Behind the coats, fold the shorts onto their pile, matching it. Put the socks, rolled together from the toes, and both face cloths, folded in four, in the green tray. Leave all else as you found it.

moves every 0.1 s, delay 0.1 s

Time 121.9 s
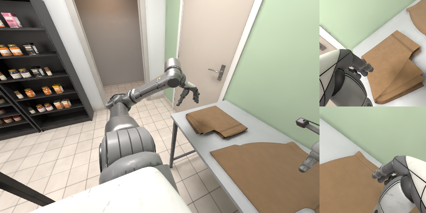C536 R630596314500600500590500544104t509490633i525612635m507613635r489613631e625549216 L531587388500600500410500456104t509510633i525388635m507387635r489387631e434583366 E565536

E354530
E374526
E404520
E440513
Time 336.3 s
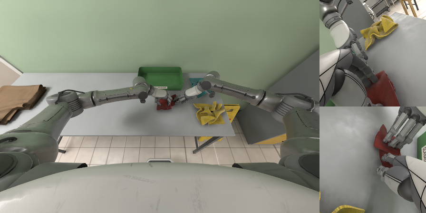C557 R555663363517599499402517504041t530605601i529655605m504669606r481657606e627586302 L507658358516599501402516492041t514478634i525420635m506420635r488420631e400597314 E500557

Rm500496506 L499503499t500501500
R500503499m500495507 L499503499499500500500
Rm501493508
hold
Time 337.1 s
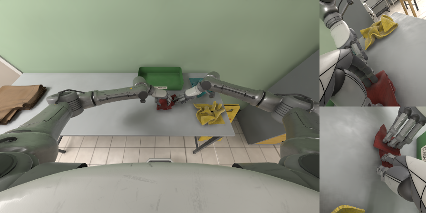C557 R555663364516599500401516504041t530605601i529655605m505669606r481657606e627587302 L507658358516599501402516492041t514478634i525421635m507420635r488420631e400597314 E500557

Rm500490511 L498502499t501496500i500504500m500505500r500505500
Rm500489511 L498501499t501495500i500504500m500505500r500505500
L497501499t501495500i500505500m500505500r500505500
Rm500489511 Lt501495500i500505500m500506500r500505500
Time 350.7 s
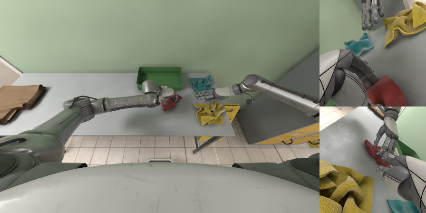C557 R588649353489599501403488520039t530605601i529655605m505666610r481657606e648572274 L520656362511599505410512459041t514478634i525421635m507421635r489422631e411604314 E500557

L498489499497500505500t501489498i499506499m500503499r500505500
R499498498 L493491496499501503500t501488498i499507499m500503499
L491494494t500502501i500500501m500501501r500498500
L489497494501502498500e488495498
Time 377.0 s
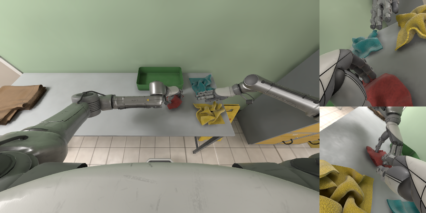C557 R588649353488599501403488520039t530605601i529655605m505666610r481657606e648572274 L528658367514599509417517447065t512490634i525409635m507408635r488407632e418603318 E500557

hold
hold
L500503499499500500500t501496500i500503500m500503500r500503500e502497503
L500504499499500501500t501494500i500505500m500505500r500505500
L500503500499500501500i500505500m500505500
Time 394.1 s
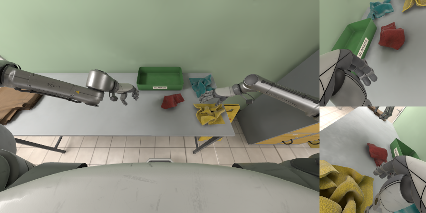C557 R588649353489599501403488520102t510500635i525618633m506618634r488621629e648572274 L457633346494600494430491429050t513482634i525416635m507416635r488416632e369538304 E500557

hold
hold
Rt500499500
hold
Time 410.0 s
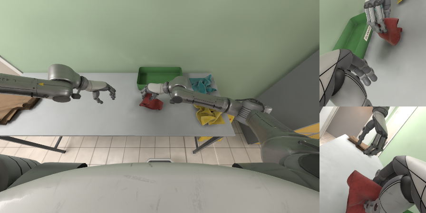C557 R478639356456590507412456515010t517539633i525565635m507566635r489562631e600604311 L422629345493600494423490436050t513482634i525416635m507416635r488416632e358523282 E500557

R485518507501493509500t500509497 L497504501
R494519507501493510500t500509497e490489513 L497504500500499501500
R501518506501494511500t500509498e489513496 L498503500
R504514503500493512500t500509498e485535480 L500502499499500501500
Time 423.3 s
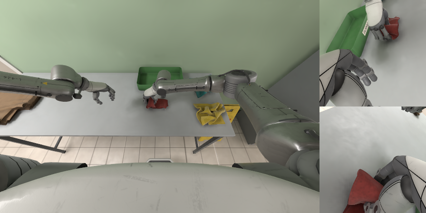C557 R487660360514599500401514502016t517537633i525569634m507570634r489568632e583582331 L420632346490599491424486436050t513482634i525416635m507416635r488416632e359523284 E500557

Rt500506498
Rt500507498i499495499m500497500r500498499
Rt500507498
Rt500507498
Rt500507498i500495499m500497499r500498500
Rt500507498
Rt500507498
Rt500508498i499494499
Rt500508498
Rt500508498m500497499
Rt500508498m500496499r500498500
Rt500509498i500494498
Rt500509498
Rt500509497
Rt500510497i499494498m499496499r500498499
Rt500510497
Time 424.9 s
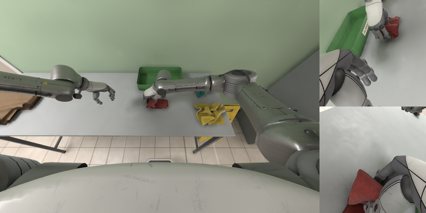C557 R487659360514599500401514502013t516538633i524567635m506567635r489564632e583582331 L420632346490599491424486436050t513482634i525416635m507416635r488416632e359523284 E500557

Rt500509497
Rt500509498
Rt500509498
Rt500510497
Rt501510497r500498500
Rt501510497
Rt501510497
Rt501510497
Rt501510497
Rt501510497
Rt501510497
Rt501510497
Rt501510497
Rt501510497
Rt501510497
Rt501510497
Rt501510497
Rt501510497
Rt501510497
Rt501510497
Rt501510497
Rt501510497
Rt501510497
Rt501510497
Rt501510497
R501495499500500501500t501510497
R502488499500500503500t501510497
R503480499501500505500t501510497
R504474498501500506500t500510497i500493498
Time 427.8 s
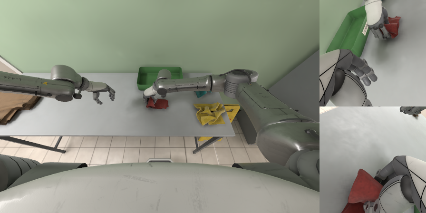C557 R487656360512599500401512502013t517538633i524567635m506567635r489563632e586580330 L420632346490599491424486436050t513482634i525416635m507416635r488416632e359523284 E500557

R505467497500500508500t500510497
R506461498500500509500t500509497
R508459498500501509500t500509497
R510459499500501508500t500509497
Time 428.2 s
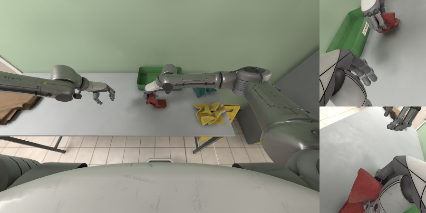C557 R488643360501600501400501502012t517538633i525566635m506567635r489563632e595575329 L420632346490599491424486436050t513482634i525416635m507416635r488416632e359523284 E500557

R513460500500501507500t500509497e521480497
R515460501500500506500t500509498
R518461502500500505500t500509498
R519463503500501505500t500509497
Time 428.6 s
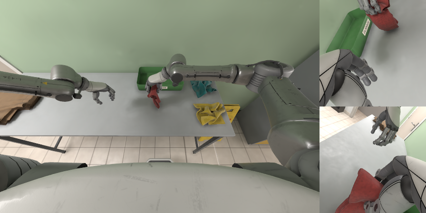C557 R493626360491600501400491503012t517538633i525566635m506567635r489563632e604567327 L420632346490599491424486436050t513482634i525416635m507416635r488416632e359523284 E500557

R521463504500501505500t501510497m500496499
R522464504499501504500t501510497
R523465505499501504500t500509497
R523466505500501504500t500509497
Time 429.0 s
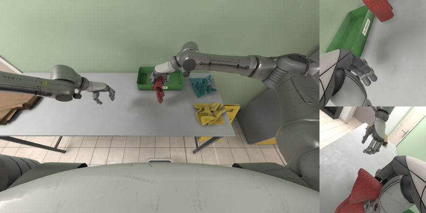C557 R501611362485599501401485505012t517539633i525566635m506566635r489563632e613559323 L420632346490599491424486436050t513482634i525416635m507416635r488416632e359523284 E500557

R522470504500500503500t500509497
R519475504500500503500t500509497
R514481503t500509497
R510486502500501501500t500509497e505491497
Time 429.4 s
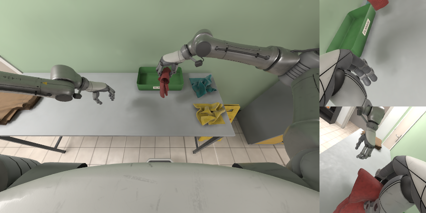C557 R509600365480598502402480506012t517539633i525566635m506566635r489563632e619555320 L420632346490599491424486436050t513482634i525416635m507416635r488416632e359523284 E500557

R505492500t500509497
Rt500509497
R501499499t500509497
Rt500509497
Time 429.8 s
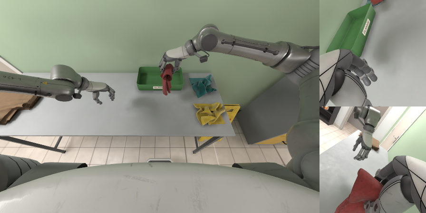C557 R511597365480598502402480506012t517539633i525566635m506566635r489563632e620553319 L420632346490599491424486436050t513482634i525416635m507416635r488416632e359523284 E500557

Rt500509497
Rt500509497
Rt500509497
Rt500509497
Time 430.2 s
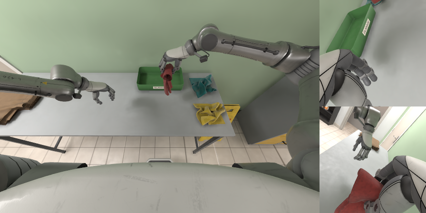C557 R511597365480598502402480506012t517539633i525566635m506566635r489563632e620553319 L420632346490599491424486436050t513482634i525416635m507416635r488416632e359523284 E500557

Rt500509497 B503503500
Rt500509497 B511512500
Rt500509497 B521524500
Rt500509497 B530534499
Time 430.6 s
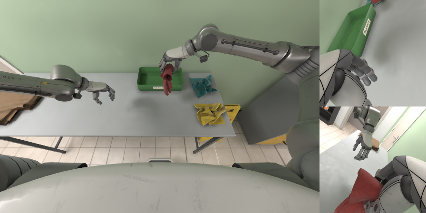C557 R510597366479598502402479506012t517539633i525566635m506566635r489563632e619553320 L420631346489599491424486436050t513482634i525416635m507416635r488416632e358523285 E500557

Rt500509497 B536539499
Rt500509497 B536539500
Rt500509497 B531534500
R504497495500500501500t500509497 B522524500
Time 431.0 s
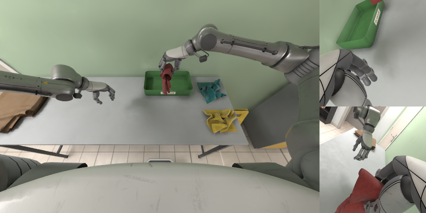C558 R511597365480598501402480506012t517539633i525566635m506566635r489563632e620553319 L421632345490599490424486436050t513482634i525416635m507416635r488416632e359523284 E500557

Rt500509497 B510511500
Rt500509497
Rt500509497
Rt500509497
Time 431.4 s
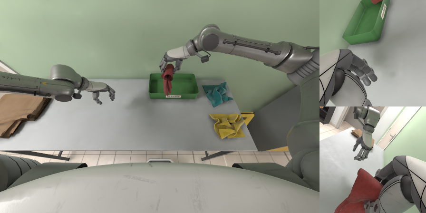C557 R511597365479598501402479506012t517539633i525566635m506566635r489563632e621553318 L421631345490599491424486436050t513482634i525416635m507416635r488416632e359523283 E500557

Rt500509497
Rt500509497
Rt500509497
Rt500509497
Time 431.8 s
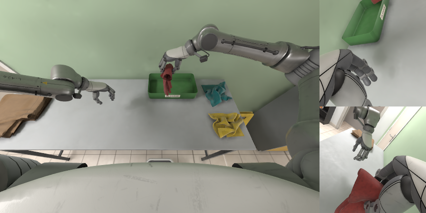C557 R511597365479598501402479506012t517539633i525566635m506566635r489563632e620553319 L420632346490599491424486436050t513482634i525416635m507416635r488416632e359523284 E500557

Rt500509497
Rt500509497
Rt500509497
Rt500509497
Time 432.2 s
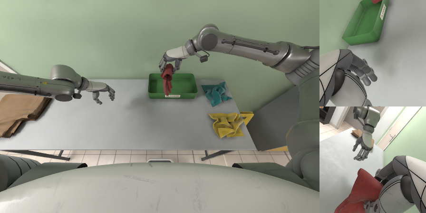C557 R511597365479598501402479506012t517539633i525566635m506566635r489563632e620553319 L420631346490599491424486436050t513482634i525416635m507416635r488416632e359523284 E500557

Rt500509497
Rt500509498
R501501498t500509498 L501501498
R501508498t500509497e498510501 L501507499e502509503
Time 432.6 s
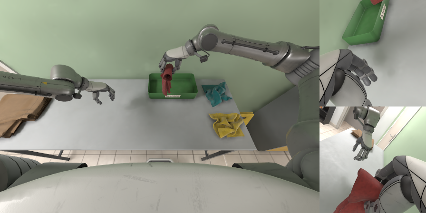C557 R511597365479598501402479506012t517538633i525566635m506566635r489563632e620553319 L420632346490599491424486436050t513482634i525416635m507416635r488416632e359523284 E500557

R501515499t500510497e498518501 L501515499e502516503
R501518499t500509497e498521501 L501519499e502520503
R500513500t500509497e498516501 L501514499e501515503
R500507498t500509497 Le501508502
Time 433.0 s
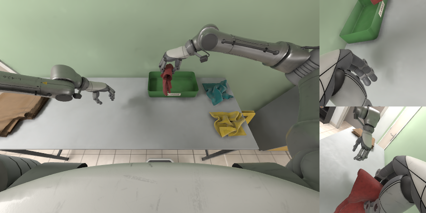C557 R511597365479598501402479506012t517539633i525566635m506566635r489563632e620554319 L420632346490599491424486436050t513482634i525416635m507416635r488416632e359524284 E500557

R501501498t500509497
Rt500509497
Rt500509497
Rt500509497 L501500500
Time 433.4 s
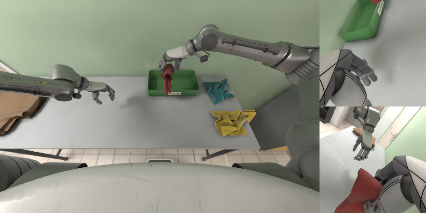C557 R511597365479598501402479506012t517539633i525566635m506566635r489563632e620553319 L420631346490599491424486436050t513482634i525416635m507416635r488416632e359523284 E500557

Rt500509497
Rt500509497
Rt500509497
Rt500509497
Rt500509497
Rt500509497
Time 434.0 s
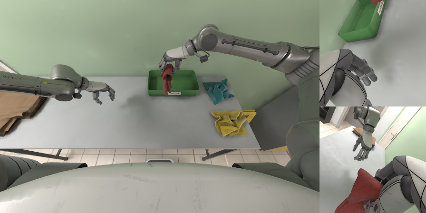C557 R511597365479598501402479506012t517539633i525566635m506566635r489563632e620553319 L420631346490599491424486436050t513482634i525416635m507416635r488416632e359523284 E500557

Rt500509497
R501499503t500509497
R501499507t500509497
R502499514500500501500t500509497
R503500519t500509497
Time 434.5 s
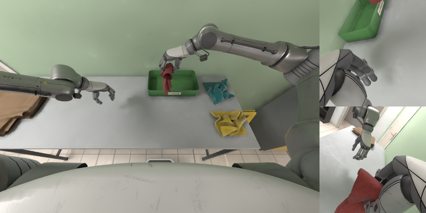C557 R511597369479598501402479506012t517539633i525566635m506566635r489563632e619554320 L420631346490599491424486436050t513482634i525416635m507416635r488416632e359523284 E500557

R503501526t500509497
R503502531501500502500t500509497
R503503534t500509497e482506512
R503505533501500502500t500509497
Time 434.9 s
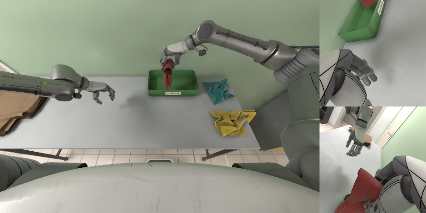C557 R512598379477597501403477506012t517539633i525566635m506566635r489563632e615556322 L420631346490599491424486436050t513482634i525416635m507416635r488416632e359523284 E500557

R502508532501500503500t500509497
R502513530501500503500t500509498
R501518528501500503500t500509498
R499522525501501504500t500509497
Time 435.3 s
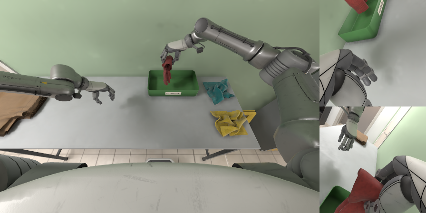C557 R512603395473596501404473505012t517539633i525566635m506566635r489563632e605562327 L420631346490599491424486436050t513482634i525416635m507416635r488416632e359523284 E500557

R497528517501500504500t500509497
R494531509501500505500t500509497
R492532504501499505500t500509497e483523502
R492533503501499506500t500509497e482523501
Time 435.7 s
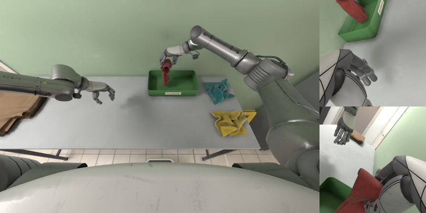C557 R510614400467594501406467505011t517539633i525566635m506566635r489563632e600569328 L420631346490599491424486436050t513482634i525416635m507416635r488416632e359523283 E500557

R489531502501499506500t500509497
R485530502501499506500t500509497
R480527501500499507500t500509497
R476524500500500507500t500509497
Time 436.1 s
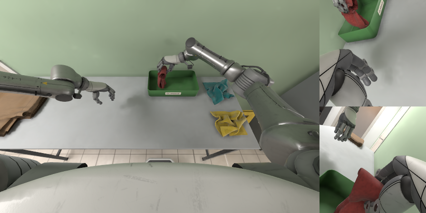C557 R502629401457591501410457503011t517539633i525566635m506566635r489563632e590582328 L420632346490599491424486436050t513482634i525416635m507416635r488416632e359523284 E500557

R477519498501500506500t500509497
R479513498501500505500t500509497
R484509498t500509498
R488505498501500502500t500509498
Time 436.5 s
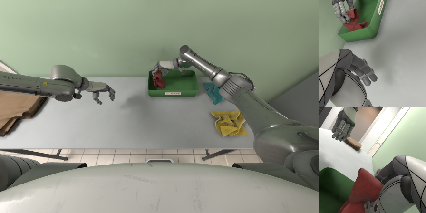C557 R493636401451587501413451503011t517539633i525566635m506566635r489563632e581588328 L420632346490599491424486436050t513482634i525416635m507416635r488416632e359523284 E500557

R494502498501500502500t500509497
Rt500509497r500498500
Rt500509497
Rt500509497
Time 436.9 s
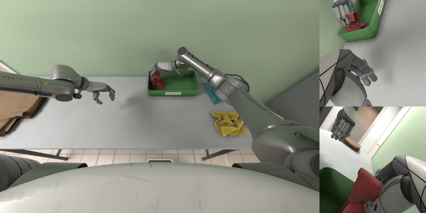C557 R491637401450587501413450502011t517539633i525566635m506566635r489562632e580589328 L420632346490599491424486436050t513482634i525416635m507416635r488416632e359523284 E500557

Rt500509497
Rt500509497
R501499499t500509497
R501501499500500501500t500509497
R501502499500499503500t500509497
R502504498500499504500t500509497
R502505499500500505500t500509497
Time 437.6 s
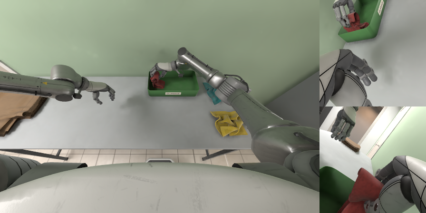C557 R491637401448585501415448502011t517539633i525566635m506566635r489562632e578590328 L420632346490599491424486436050t513482634i525416635m507416635r488416632e359523284 E500557

R502506498500500505500t500509497
R502505499500499505500t500509497
R502505499500499504500t500509497
R501505498500499504500t500509497
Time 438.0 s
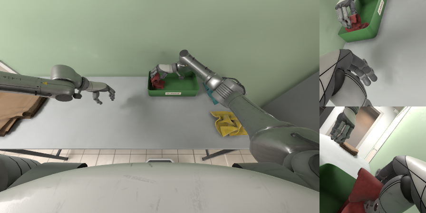C557 R491640401442582500418442501011t517540633i525566635m506566635r489562632e575593327 L420632346490599491424486436050t513482634i525416635m507416635r488416632e359523284 E500557

R502505498501500504500t500509497
R503504499501500505500t500509497
R503505498500499504500t500509497
R503505498500499504500t500509497
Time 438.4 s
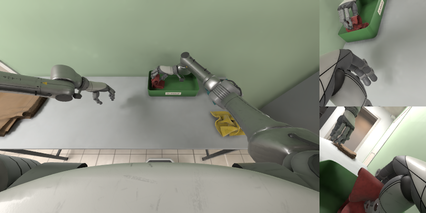C557 R492642401437578500422437500011t517540633i525566635m506566635r489562632e572594327 L420632346490599491424486436050t513482634i525416635m507416635r488416632e359523284 E500557

R503505498500500504500t500509497
R504504498500500504500t500508497
R504504497500499504500t500508497
R504504497500499504500t500509497
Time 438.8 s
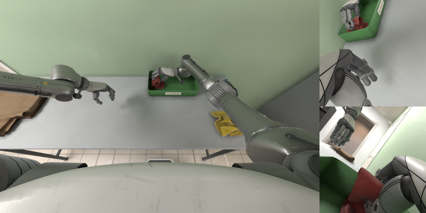C557 R493645401433574500426433500011t517540633i525566635m506566635r489562632e568594327 L420632346490599491424486436050t513482634i525416635m507416635r488416632e359523284 E500557

R503503497500500503500t500509498
R504502497500500502500t500509498
R503500496t500509497
Rt500509497
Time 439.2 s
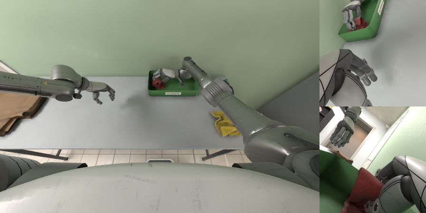C557 R494647401430571499429430499011t517540633i525566635m506566635r489562632e562592329 L420632346490599491424486436050t513482634i525416635m507416635r488416632e359523284 E500557

R501498496500500500500t500509497
Rt500508497
Rt500508497
Rt500508497
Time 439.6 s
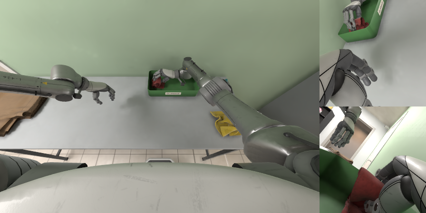C557 R494647401430571499429430499011t517540633i525566635m506566635r489562632e562592329 L420632346490599491424486436050t513482634i525416635m507416635r488416632e359523284 E500557

Rt500509497
R502498498500500499500t500508498i499494499r500499499
R503497498500500494500t499498500i499502500m500504500r500507500
R502496496500500488500t497482501i500516501m500514500r500517501
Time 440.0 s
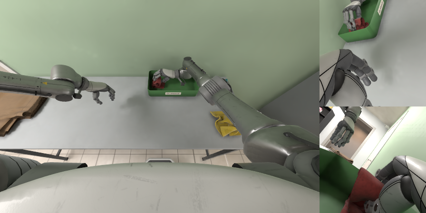C557 R494647402432573499427432499013t517538633i525567635m506567635r489564632e563591329 L420632346490599491424486436050t513482634i525416635m507416635r488416632e359523284 E500557

R504496495501500485500t496473501i500522500m500520500r500527500
R504495496501500485500t496476500i500520500r500520499
R504497497500500486500t498487500i500510500m500511500
R504498498500500487500i500503500r500503499
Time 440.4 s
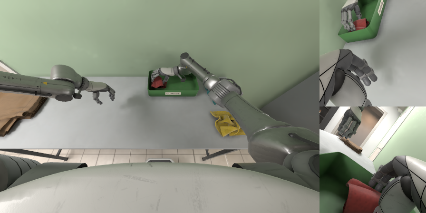C557 R496647401449586499414449499061t512512634i525591636m506588636r489590632e574592328 L420632346490599491424486436050t513482634i525416635m507416635r488416632e359523284 E500557

R505497499500500488500
R506497499500500489500r500501500
R507497498501500490500
R507498498501500492500t500501500
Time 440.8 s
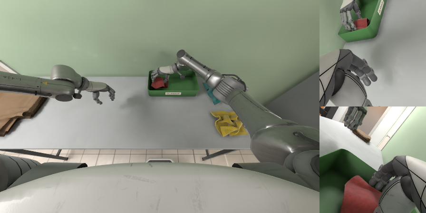C557 R498647401464593500407464499064t512510634i525591636m506590636r489591631e578588329 L420632346490599491424486436050t513482634i525416635m507416635r488416632e359523284 E500557

R507498498500500493500e502489505
R508498499500500493500
R509497499500500493500
R509498498500500493500
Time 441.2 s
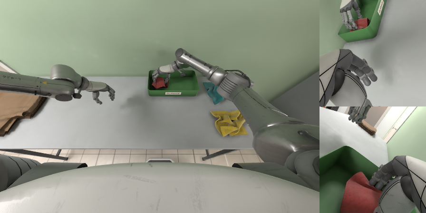C557 R502646401474597500403474499063t512511634i525591636m506590636r489591631e580584330 L420631346490599491424486436050t513482634i525416635m507416635r488416632e359523283 E500557

R509497499500500493500
R509497499500500493500
R509497499500500494500
R508498498500500495500
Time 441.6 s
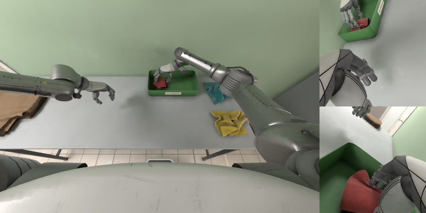C557 R505646401483598500402483499063t512511634i525591636m506590636r489591631e581582331 L420631346490599491424486436050t513482634i525416635m507416635r488416632e359523284 E500557

R507497499500500496500
R506497499500500496500
hold
hold
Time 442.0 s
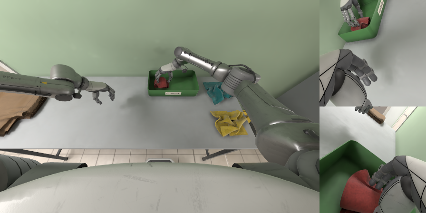C557 R508645401488599500401488499063t512511634i525591636m506591636r489591631e582579332 L420631346490599491424486436050t513482634i525416635m507416635r488416632e359523284 E500557

hold
hold
R501499498
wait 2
R500494499
R499488498500500499500
R499481498
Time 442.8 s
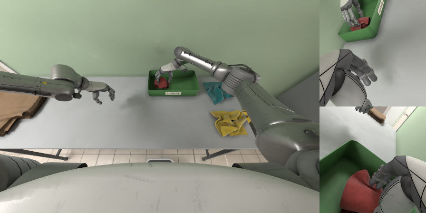C557 R507644401489599500401489499063t512511634i525591636m506591636r489591631e583578332 L420631346490599491424486436050t513482634i525416635m507416635r488416632e359523283 E500557

R499476497501500498500
R501469494501500498500
R502464491500500498500e513479501
R506464487500501498500e518478500
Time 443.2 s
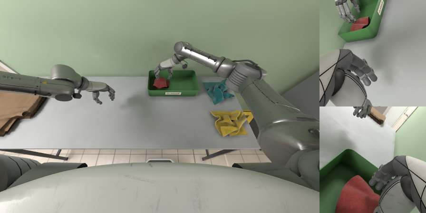C557 R507633400492600501400492499063t512511634i525591636m506591636r489591631e588572332 L420631345490599491424486436050t513482634i525416635m507416635r488416632e359523283 E500557

R509466483500502498500e522481497
R513469480499503498500e525483494
R514470478499504499500e526482493
R515473476499506498500
